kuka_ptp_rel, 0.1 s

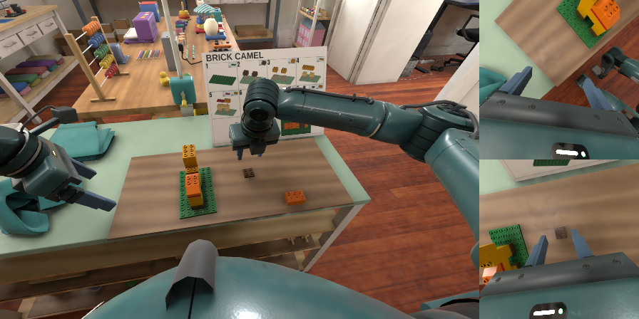R joints 76 34 -80 105 63 -88 66, 496 -108 815, 31 1 -95, 6 -100 1, 47. L joints 69 71 -63 127 89 -80 -1, 395 233 870, 20 -28 -94, -82 -57 0, 100. Torso joints 276. Base. Camera 108 -14 1205, 68 -12 -72, -17 -99 0

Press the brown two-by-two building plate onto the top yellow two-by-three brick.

R: PTP_REL {A1 -1.08, A2 0.02, A3 -0.48, A4 -0.34, A5 -1.13, A6 0.95, A7 -0.02}
